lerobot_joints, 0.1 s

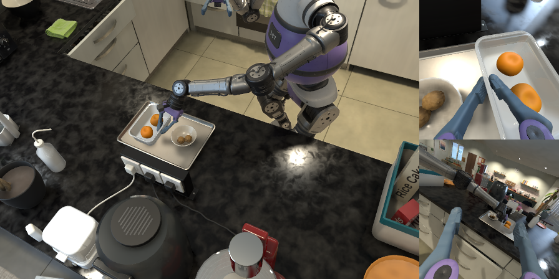R joints 13 19 1 138 -98 70 -30, 394 -107 292, 37 92 -7, 92 -36 12, 100. L joints 76 14 -93 46 -138 55 96, 772 224 40, 65 25 -72, 60 -75 27, 2. Torso joints 255. Camera 735 1185 1232, -10 -57 -81, -95 30 -10
{"right_j1.pos": 13.0, "right_j2.pos": 19.1, "right_j3.pos": 1.4, "right_j4.pos": 137.8, "right_j5.pos": -98.3, "right_j6.pos": 70.4, "right_j7.pos": -30.1, "right_grip.pos": 100, "left_j1.pos": 76.4, "left_j2.pos": 14.2, "left_j3.pos": -93.4, "left_j4.pos": 45.8, "left_j5.pos": -138.0, "left_j6.pos": 55.3, "left_j7.pos": 95.9, "left_grip.pos": 2, "t1.pos": 254.7}

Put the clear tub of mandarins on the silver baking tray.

{"right_j1.pos": 13.0, "right_j2.pos": 19.1, "right_j3.pos": 1.4, "right_j4.pos": 137.8, "right_j5.pos": -98.3, "right_j6.pos": 70.4, "right_j7.pos": -30.0, "right_grip.pos": 100, "left_j1.pos": 76.3, "left_j2.pos": 14.3, "left_j3.pos": -93.5, "left_j4.pos": 45.9, "left_j5.pos": -138.1, "left_j6.pos": 55.3, "left_j7.pos": 96.0, "left_grip.pos": 18, "t1.pos": 254.6}
